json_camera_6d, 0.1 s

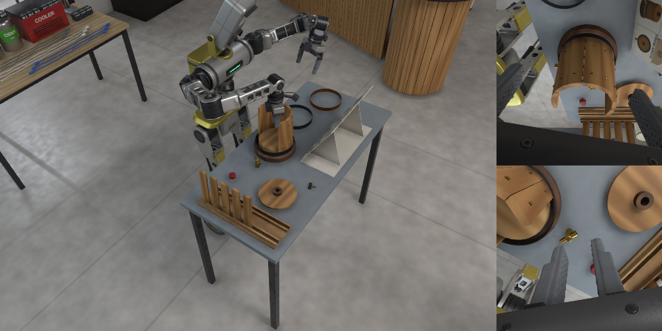R 124 -190 1813, 6 71 70, 20 68 -70, 25. L 279 -478 1962, -23 79 57, 54 59 -60, 110. Base. Camera 1499, -6 -68 -73
{"right": {"position": [0.124, -0.190, 1.813], "rotation": [0.978, -0.184, 0.100, 0.201, 0.683, -0.702], "gripper": 0.025}, "left": {"position": [0.279, -0.478, 1.962], "rotation": [0.807, -0.168, 0.566, 0.543, 0.590, -0.598], "gripper": 0.110}, "base": [0.000, 0.000, 0.000]}

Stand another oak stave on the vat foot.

{"right": {"position": [0.102, -0.144, 1.777], "rotation": [0.997, -0.078, 0.011, 0.062, 0.696, -0.716], "gripper": 0.030}, "left": {"position": [0.279, -0.477, 1.962], "rotation": [0.807, -0.169, 0.566, 0.543, 0.589, -0.599], "gripper": 0.110}, "base": [0.000, 0.000, 0.000]}
